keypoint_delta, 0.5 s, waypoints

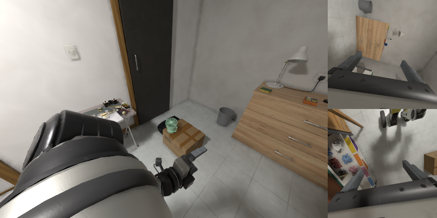R 368 337 -161, 0 100 0, -57 0 82, 110. L 136 412 238, 81 17 56, 14 -99 10, 110. Base. Head 55 35. Camera 590, 0 57 82, 100 0 0

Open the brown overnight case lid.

R501501501500499499500499499 L502500501500501499499501499 B556496419 E499500
